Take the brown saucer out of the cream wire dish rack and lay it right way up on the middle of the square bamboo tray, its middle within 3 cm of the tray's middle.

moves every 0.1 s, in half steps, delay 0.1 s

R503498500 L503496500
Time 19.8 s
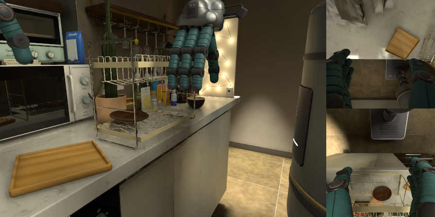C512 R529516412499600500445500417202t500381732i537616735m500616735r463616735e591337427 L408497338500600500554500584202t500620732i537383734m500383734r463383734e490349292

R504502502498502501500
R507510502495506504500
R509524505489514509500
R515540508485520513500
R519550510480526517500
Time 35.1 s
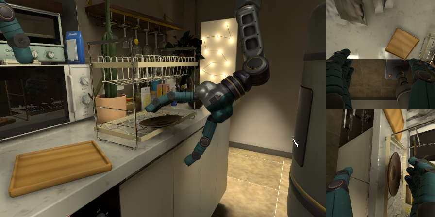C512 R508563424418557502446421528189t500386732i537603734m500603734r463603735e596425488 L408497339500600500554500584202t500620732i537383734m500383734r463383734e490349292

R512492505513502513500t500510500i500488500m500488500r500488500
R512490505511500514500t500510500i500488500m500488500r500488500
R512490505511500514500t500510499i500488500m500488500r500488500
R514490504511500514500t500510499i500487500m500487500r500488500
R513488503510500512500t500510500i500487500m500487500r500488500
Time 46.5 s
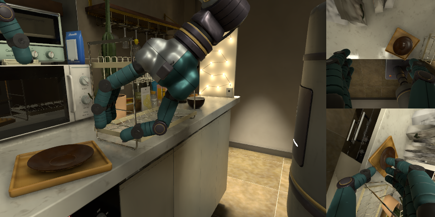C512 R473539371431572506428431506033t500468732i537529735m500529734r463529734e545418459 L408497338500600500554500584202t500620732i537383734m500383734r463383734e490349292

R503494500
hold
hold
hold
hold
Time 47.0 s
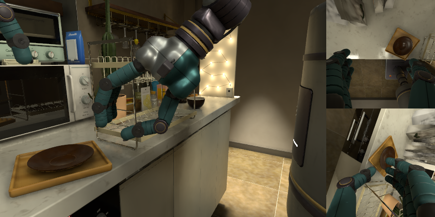C512 R473539371431572506428431506033t500468732i537529735m500529734r463529734e545418459 L408497338500600500554500584202t500620732i537383734m500383734r463383734e490349292

hold
hold
hold
hold
hold
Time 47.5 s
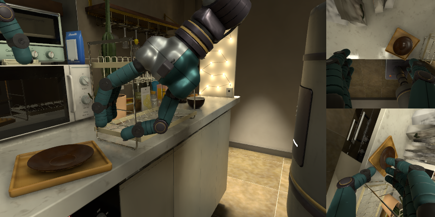C512 R473539371431572506428431506033t500468732i537529735m500529734r463529734e545418459 L408497338500600500554500584202t500620732i537383734m500383734r463383734e490349292

done
